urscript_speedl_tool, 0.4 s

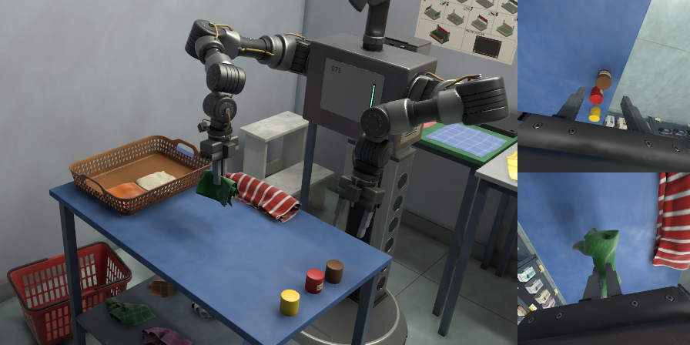R -57 788 1442, 4 99 -12, 63 7 77, 10. L 285 800 1256, -18 97 -19, 73 0 -69, 64. Base. Camera 947, 3 47 88, 100 -7 0

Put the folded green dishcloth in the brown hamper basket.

speedl(in_tool([0.157, -0.033, -0.021, 0.05, 0.06, 0.01]), a=5) # right
rq_move(244) # right
speedl(in_tool([0.000, 0.000, 0.000, 0.00, 0.00, 0.00]), a=5) # left
rq_move(105) # left
set_base([0.000, 0.000, 0.000])
